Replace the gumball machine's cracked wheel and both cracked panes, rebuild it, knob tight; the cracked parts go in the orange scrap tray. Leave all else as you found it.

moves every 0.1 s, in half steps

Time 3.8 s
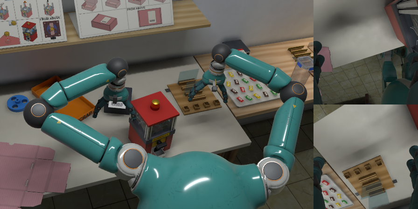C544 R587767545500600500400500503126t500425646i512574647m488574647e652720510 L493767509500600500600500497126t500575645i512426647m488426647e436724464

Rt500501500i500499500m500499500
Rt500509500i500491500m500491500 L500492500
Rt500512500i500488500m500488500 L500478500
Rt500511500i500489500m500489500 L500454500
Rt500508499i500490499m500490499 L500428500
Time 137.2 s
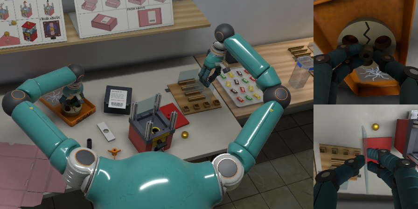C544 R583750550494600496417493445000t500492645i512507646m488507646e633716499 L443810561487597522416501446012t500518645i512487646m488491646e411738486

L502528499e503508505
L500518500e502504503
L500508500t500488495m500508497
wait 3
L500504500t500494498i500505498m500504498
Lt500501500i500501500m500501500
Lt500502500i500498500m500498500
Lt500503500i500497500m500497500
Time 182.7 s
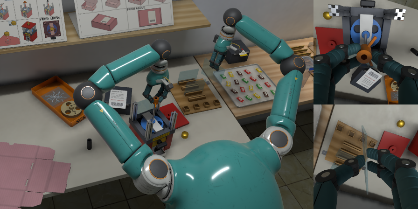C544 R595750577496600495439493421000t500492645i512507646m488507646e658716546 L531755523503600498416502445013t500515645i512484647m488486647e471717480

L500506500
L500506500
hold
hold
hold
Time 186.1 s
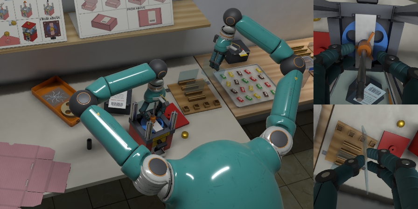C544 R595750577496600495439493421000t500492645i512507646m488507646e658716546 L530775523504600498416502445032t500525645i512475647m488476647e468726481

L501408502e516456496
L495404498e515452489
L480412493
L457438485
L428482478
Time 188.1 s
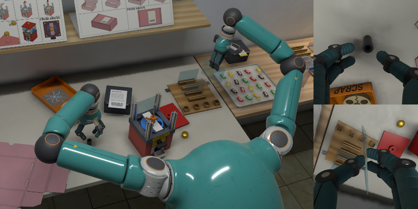C544 R595750577496600495439493421000t500492645i512507646m488507646e658716546 L470802511500600500416500446033t500525645i512475647m488476647e448736440

L493512499
hold
hold
L502508499
L502520499
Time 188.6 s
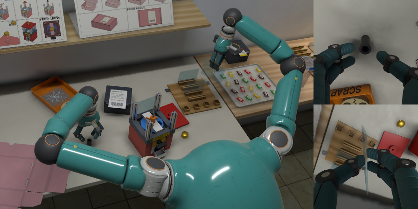C544 R595750577496600495439493421000t500492645i512507646m488507646e658716546 L468805511500600500416500446033t500525645i512475647m488476647e448736439

L501534497
L499544498
L500542500
L500534500
L500524500
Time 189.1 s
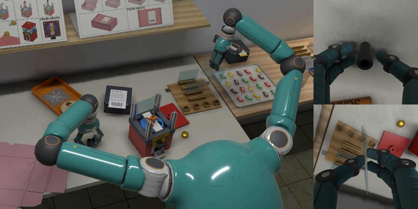C544 R595750577496600495439493421000t500492645i512507646m488507646e658716546 L468816511500600500416500446033t500525645i512475647m488476647e448740440

L500516500
L500508500
L500502500
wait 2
Lt500495500i500505500m500506500
hold
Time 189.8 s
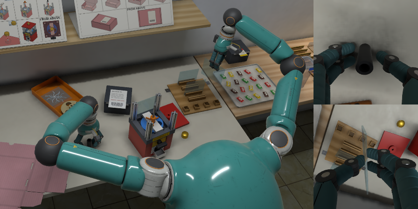C544 R595750577496600495439493421000t500492645i512507646m488507646e658716546 L468817511500600500416500446031t500525645i512476647m488477647e448740441

Li500505500
Lt500495500i500505500m500506500
Lt500495500i500505500m500506500
Li500505500m500506500
Lt500495500i500505500m500506500
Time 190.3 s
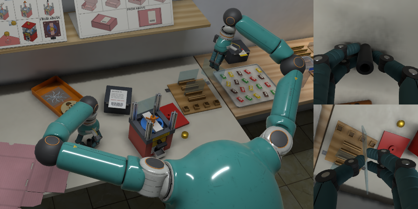C544 R595750577496600495439493421000t500492645i512507646m488507646e658716546 L468817511500600500416500446014t500517645i512484647m488486647e448740441

Lt500495500i500505500m500506500
Lt500501500i500500499m500506500
Lt500501500m500506500
Lt500498499i500503499m500502499
Lt500492498i500506499m500503498
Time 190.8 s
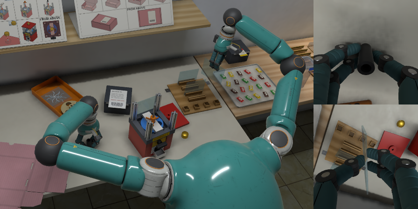C544 R595750577496600495439493421000t500492645i512507646m488507646e658716546 L468817511500600500416500446011t500516646i512485646m488492647e448740441

Lt500489497i500508499m500505497
Lt500491497i500508498
Li500509497
hold
Li500510496
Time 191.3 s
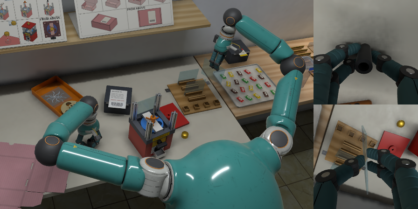C544 R595750577496600495439493421000t500492645i512507646m488507646e658716546 L468817511500600500416500446008t500514645i512485647m488493646e448740441

Lt500492497
hold
L500494500
L500482500i500510496
L503468501t500491496
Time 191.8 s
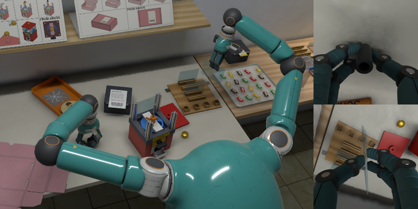C544 R595750577496600495439493421000t500492645i512507646m488507646e658716546 L468814511500600500416500446007t500514646i512485647m488493646e448740440

L507456501i500511496
L519444501
L536432503m500504498
L549422505t500491496
L555416504t500490496i500512495e508472518
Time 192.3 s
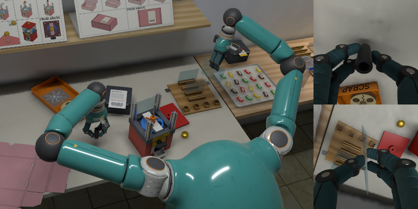C544 R595750577496600495439493421000t500492645i512507646m488507646e658716546 L477796512500600501416500446007t500514645i512485647m488494646e448736441

L557414503
L557414503
L555414504
L556416506
L558418506
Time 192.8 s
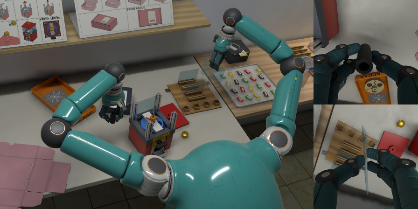C544 R595750577496600495439493421000t500492645i512507646m488507646e658716546 L492773513500600501416500446007t500514645i512485647m488494646e452729449

L564420508
L568426510e527468553
L574434514e534462557
L582444521e543462565
L586456528
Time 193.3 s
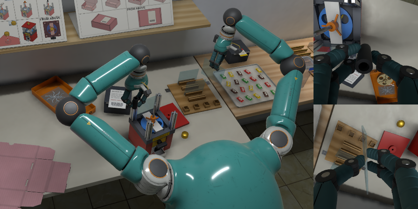C544 R595750577496600495439493421000t500492645i512507646m488507646e658716546 L513754517500600500416500446007t500514645i512485647m488494646e460720465

L585468530499498498500i500513495m500503499
L580478529
L565486523
L544492517
L524496510
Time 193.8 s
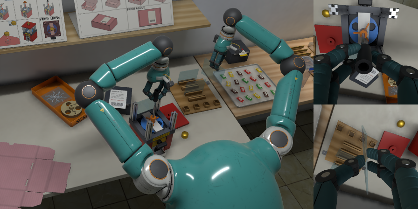C544 R595750577496600495439493421000t500492645i512507646m488507646e658716546 L530750523500600500416500445007t500514645i512485647m488494646e472715480

L509498504502500499500
hold
hold
L499508498495500498500e500494496
L498514501491500496500m500502500e501494497
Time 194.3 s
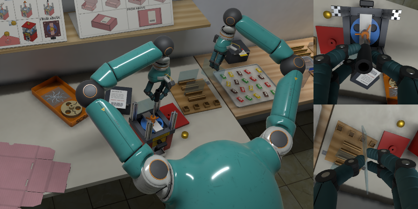C544 R595750577496600495439493421000t500492645i512507646m488507646e658716546 L531751523501600498416500445007t500514645i512485647m488494646e473714481

L498514501489500497500e502496499
L498514501489500497500e500500500
L500508500
hold
hold
L500502500
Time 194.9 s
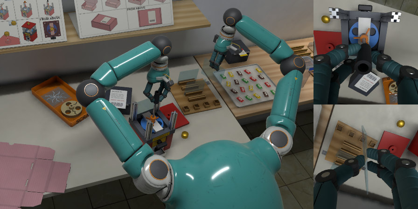C544 R595750577496600495439493421000t500492645i512507646m488507646e658716546 L531753523503600492416498445007t500514645i512485647m488493647e474714481

L500504500
L500506500
L500506500
L500508500
L500508500
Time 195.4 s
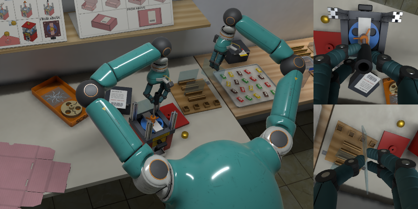C544 R595750577496600495439493421000t500492645i512507646m488507646e658716546 L531754523503600492416498445007t500514645i512485647m488493647e473715481

L500506500
Li500514494
hold
hold
L499508498
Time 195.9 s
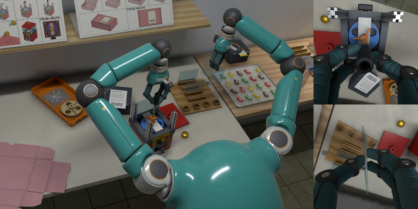C544 R595750577496600495439493421000t500492645i512507646m488507646e658716546 L531755523503600492416498445007t500514645i512485646m488494646e473715481

L499516498
L500522500
L500526500
L499538498
L499550498
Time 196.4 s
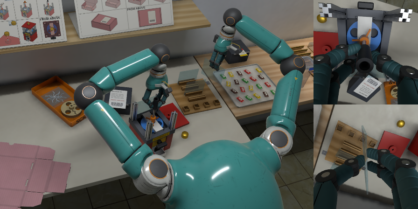C544 R595750577496600495439493421000t500492645i512507646m488507646e658716546 L531763523503600492416498445007t500513645i512485646m488493646e472718481

L501548497
L501540497e496510500
L501532497
L501526497
L501522497
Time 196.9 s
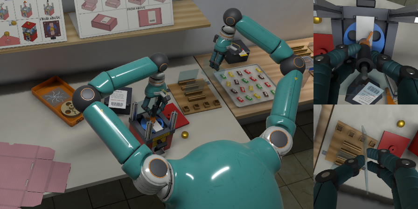C544 R595750577496600495439493421000t500492645i512507646m488507646e658716546 L531772523503600492416498445007t500513645i512485646m488493646e470722482

L501518497
L501512497
hold
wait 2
L501502497t500495498i500507497m500501499
Lt500501500i500501500m500501500
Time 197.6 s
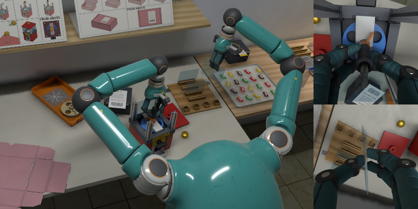C544 R595750577496600495439493421000t500492645i512507646m488507646e658716546 L531774523503600492416498445007t500514645i512485647m488493646e470723482

L501502497t500502500i500499500m500498500
Lt500503500i500498500m500497500
Lt500504500i500497500m500496500
Lt500508500i500492500m500487500
Lt500508500i500491500m500482500
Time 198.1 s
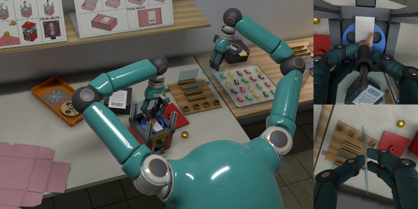C544 R595750577496600495439493421000t500492645i512507646m488507646e658716546 L531775523503600492416498445017t500519645i512481647m488489646e470723482

R498500497 L500496500i500495500m500482500
R491498489500502500500 L500484500i500499500m500491500
R482496476500504500500 L500468500m500499500
R468494456500508500500 L500448500m500503500
R457492439500512500500 L500428500
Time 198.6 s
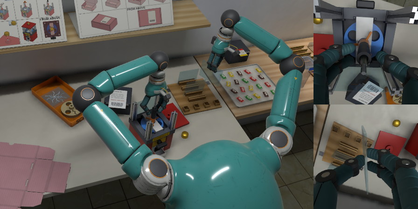C544 R591749572496600495437493423000t500492645i512507646m488507646e657715546 L531768523503600492416498445032t500524645i512476647m488475646e471720481

R448490428500514500500 L500412500
R446490423498514501500e475478496 L486412503e512462489
R445490421498514501500e471474493 L450432509e496468472
R443490422498516501500 L419460515503500501500e480480461
R440490421498516501500 L403482520e473494460
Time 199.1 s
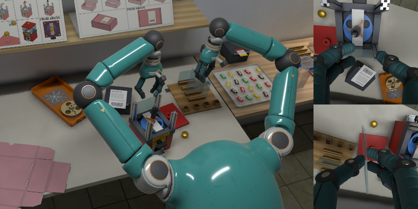C544 R576746551495600495427493432000t500492645i512507646m488507646e649710544 L521749525503600493416499445031t500525645i512476647m488476646e471712476

R442490420500514500500 L397494521504500503500e472506465
R445490421500514500500 L396500519504500503500e475502464
R447490424498514501500 L396502519504500503500e479500466
R450490431498514501500 L398502518505500502500e480506472
R459492443498510501500 L398506518505500504500
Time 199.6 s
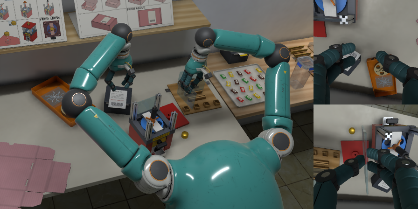C544 R561744530494600496418493443000t500492645i512507646m488507646e636702541 L493748531502600496416500445031t500525645i512476647m488476646e464713467

R472496463498506501500 L398506518505500504500
R486498478499504503500 L401504519
R495498491 L407504518504500503500
R499498498500500500500 L423504513
L448502509
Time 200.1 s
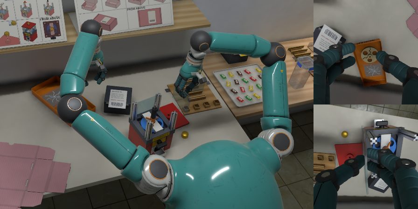C544 R557743524493600496416492446000t500492645i512507646m488507646e632701540 L467750535501600499416500445031t500525645i512476647m488476646e461717466

L472502507
L489502504501500502500
hold
hold
R489502504503500501500
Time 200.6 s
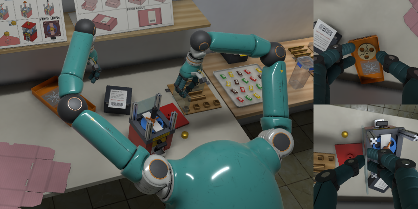C544 R557743524493600496416492446000t500492645i512507646m488507646e632701540 L463750536500600500416500445031t500525645i512476647m488476646e462718466

R474504510505498504500
R459504516507498505500
R449504519510498506500
R458508514507496505500
R475510509505498504500
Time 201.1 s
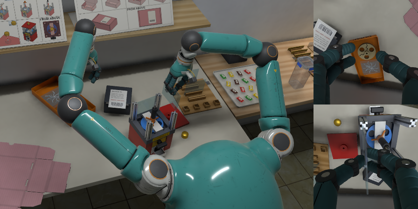C544 R546744528489599502418492443000t500492645i512507646m488507646e624701540 L463750536500600500416500445031t500525645i512476647m488476646e462718466

R491508505
hold
hold
hold
R500500500
R500502500
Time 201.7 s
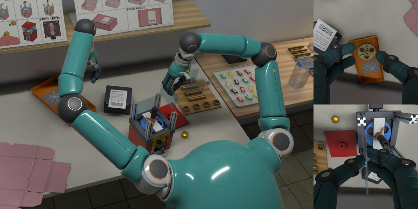C544 R545745529488599503418492443000t500492645i512507646m488507646e624702540 L463750536500600500416500445031t500525645i512476647m488476646e462718466

R500506500
R500508500
R502508499
R503508496
R503508496
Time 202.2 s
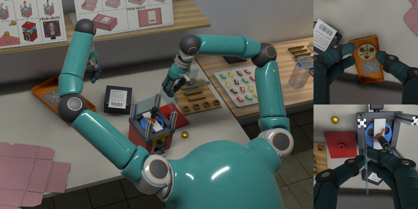C544 R546748529488599503418492443000t500492645i512507646m488507646e624703540 L463750536500600500416500445031t500525645i512476647m488476646e462718466

R501510497
R498508501497500499500
R497506506494500497500e493502499
R496506509492500493500 Le502494495
R493506508492500493500
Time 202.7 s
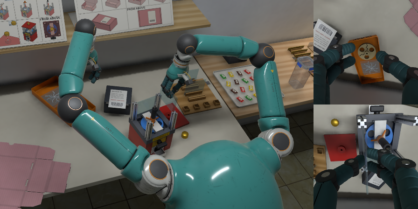C544 R545750530492600498418492444000t500492645i512507646m488507646e623704541 L463750536500600500416500445031t500525645i512476647m488476646e462717466

R494504506493500495500
L500500500
hold
hold
R500508500
